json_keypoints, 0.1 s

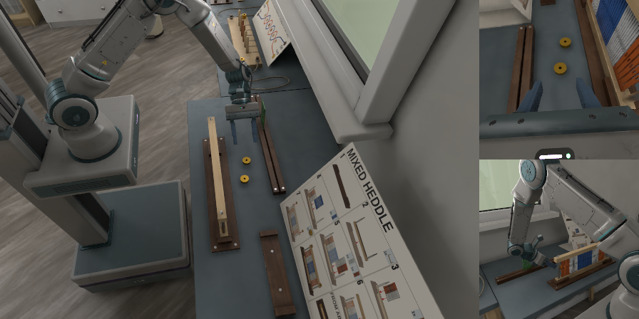R 535 -36 50, -4 -76 -65, -100 5 0, 55. Camera 409 -678 790, 10 60 -79, 98 -18 -1
{"arm": {"points": [539.2, 54.6, 128.7, 572.6, -38.0, 50.4, 497.3, -34.3, 50.2]}}

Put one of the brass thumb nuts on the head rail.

{"arm": {"points": [540.0, 55.6, 125.7, 573.8, -36.6, 47.2, 498.5, -33.1, 46.8]}}
